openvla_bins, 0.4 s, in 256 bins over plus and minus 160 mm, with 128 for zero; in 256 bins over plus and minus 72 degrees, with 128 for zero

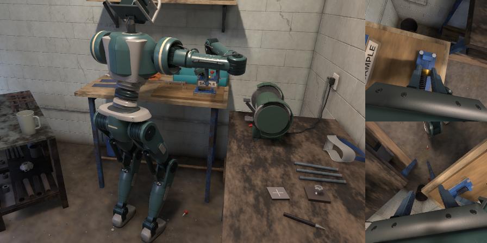R 173 -243 1582, 5 86 50, -78 -28 56, 60. L 161 -251 1772, 42 86 29, -18 40 -90, 24. Base. Camera 1424, 2 -91 -41

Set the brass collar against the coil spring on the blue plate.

128 128 128 128 128 128 140 127 149 137 128 128 128 0 128 128 128
